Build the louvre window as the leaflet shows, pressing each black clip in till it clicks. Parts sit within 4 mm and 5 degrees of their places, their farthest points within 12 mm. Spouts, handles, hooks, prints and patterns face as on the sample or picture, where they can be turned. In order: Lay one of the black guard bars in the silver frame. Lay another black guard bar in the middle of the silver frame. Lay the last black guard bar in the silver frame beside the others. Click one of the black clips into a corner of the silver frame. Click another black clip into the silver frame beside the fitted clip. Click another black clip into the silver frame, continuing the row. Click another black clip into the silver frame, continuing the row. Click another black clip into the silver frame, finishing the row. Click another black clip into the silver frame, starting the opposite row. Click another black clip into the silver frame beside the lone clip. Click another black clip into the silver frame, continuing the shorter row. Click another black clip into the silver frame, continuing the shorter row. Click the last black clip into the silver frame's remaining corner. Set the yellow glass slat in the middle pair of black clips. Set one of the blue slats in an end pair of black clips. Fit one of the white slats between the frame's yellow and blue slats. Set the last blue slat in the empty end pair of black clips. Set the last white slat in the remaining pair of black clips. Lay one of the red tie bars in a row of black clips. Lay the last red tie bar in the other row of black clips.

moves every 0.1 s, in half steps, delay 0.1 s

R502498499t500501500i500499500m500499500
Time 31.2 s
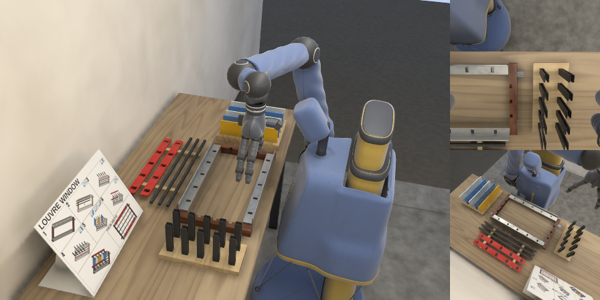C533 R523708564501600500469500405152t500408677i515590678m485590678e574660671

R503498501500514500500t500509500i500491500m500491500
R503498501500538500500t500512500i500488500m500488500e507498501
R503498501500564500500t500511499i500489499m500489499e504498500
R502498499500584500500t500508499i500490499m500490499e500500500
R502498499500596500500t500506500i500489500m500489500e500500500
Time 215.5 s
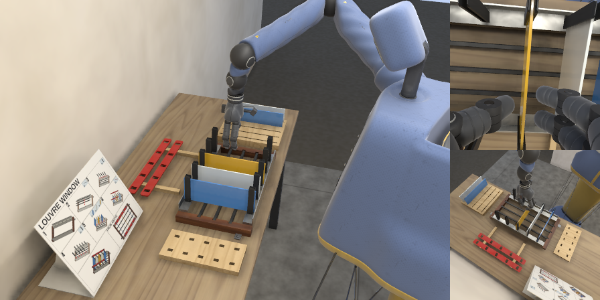C533 R512745647499600495475495403023t500477676i515522678m485522678e601618700

R527508603504500500500
R527510603
R526510604
R526512604502502499500e545514518
R525512602e540510513
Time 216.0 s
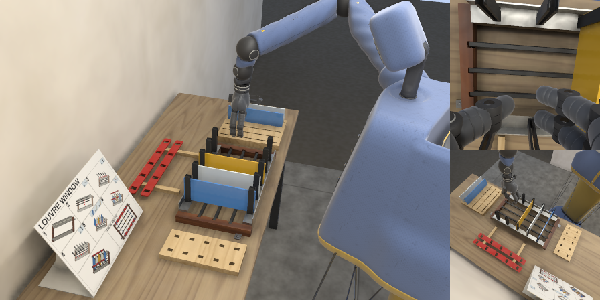C533 R518747672499600496475496403023t500477676i515522678m485522678e617621707

R525510602e538512512
R526510601504500498500
R527508603
R526510601
R527510603e524512508
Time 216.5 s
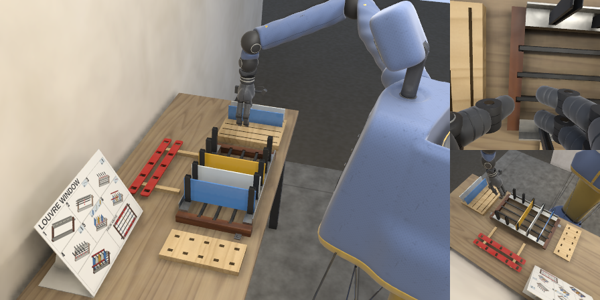C533 R525751699500600496474496403023t500477676i515522678m485522678e627624710

R527510603504500500500e523524511
R526508604e523542515
R527512603e518540513
R526512604502502499500e504526507
R526510601504502498500e496518504
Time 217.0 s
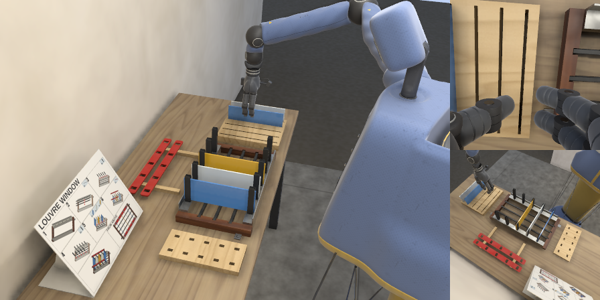C533 R533755730500600497474497403023t500477676i515522678m485522678e634631713

R525510597e493518504
R524512591e487518502
R523516585e483522502
R518518576e487534505
R514524554e490544507
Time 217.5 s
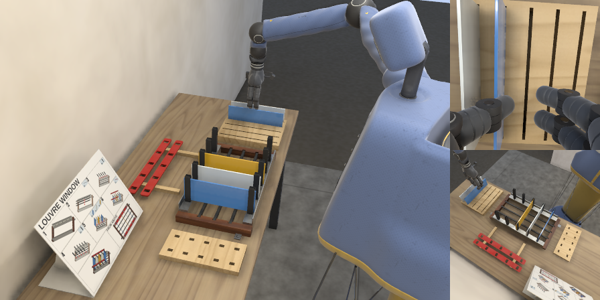C533 R540759756501600498474498404023t500477676i515522678m485522678e633634713

R509530527e490544507
R504518507
hold
hold
hold
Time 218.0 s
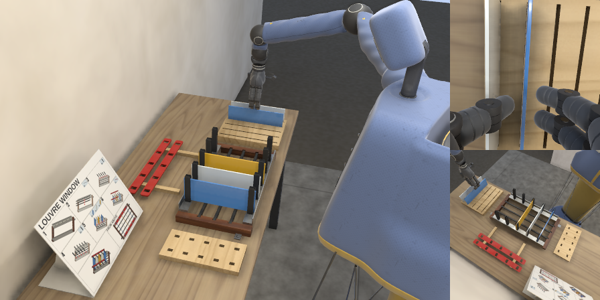C533 R542765764501600498474499404023t500477676i515522678m485522678e632641715

R499512498t500504500i500496500m500495500
R496526500t500505500i500495500m500494500
R496538497t500505500m500494500
R498538496t500505500i500495500m500494499
R500534496t500505500i500495500m500494499
